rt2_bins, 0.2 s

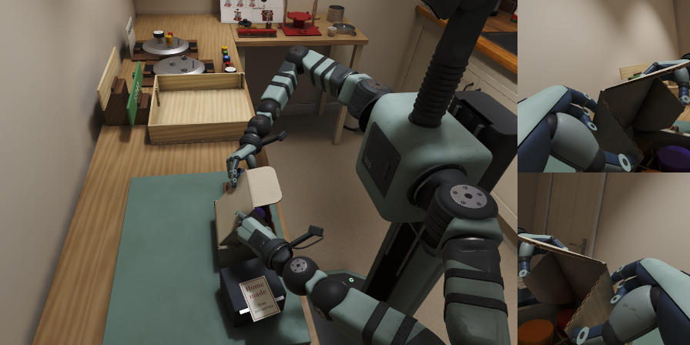R 440 -65 1007, -2 80 -59, 80 37 47, 40, tips 12 4 104, 13 75 105, 5 36 62, -8 34 56. L 441 64 1007, -2 -80 -60, -80 37 -47, 39, tips 12 -4 104, 13 -75 105, 5 -37 62, -9 -34 55. Base. Camera 534 580 1619, -15 -74 -66, -99 16 5

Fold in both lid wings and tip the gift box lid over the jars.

0 124 128 123 128 123 128 138 128 128 128 128 128 128 128 128 128 128 128 128 125 128 123 128 123 128 136 128 128 128 128 128 128 128 128 128 128 128 128 128 128 128
